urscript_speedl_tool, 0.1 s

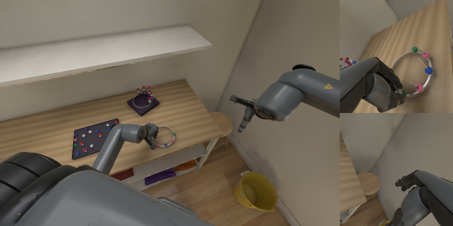R 306 427 309, 0 100 0, 61 0 79, 96, tips 17 -13 122, 29 106 123, 6 107 125, -18 107 121. L -99 667 354, -8 100 0, -45 -4 -89, 9, tips 17 -33 124, 25 -59 125, 6 -57 125, -13 -41 60. Camera 1500, 0 78 63, 100 0 0

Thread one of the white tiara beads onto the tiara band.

speedl(in_tool([0.000, 0.000, 0.000, 0.00, 0.00, 0.00]), a=5) # right
rq_move(0) # right
set_thumb([0.000, 0.000, 0.000]) # right
set_index([0.000, 0.000, 0.000]) # right
set_middle([0.000, 0.000, 0.000]) # right
set_ring([0.000, 0.000, 0.000]) # right
speedl(in_tool([0.000, 0.000, -0.003, 0.00, 0.00, 0.00]), a=5) # left
rq_move(255) # left
set_thumb([-0.004, 0.022, 0.007]) # left
set_index([0.000, -0.014, 0.012]) # left
set_middle([0.000, -0.008, 0.010]) # left
set_ring([0.000, 0.000, 0.000]) # left
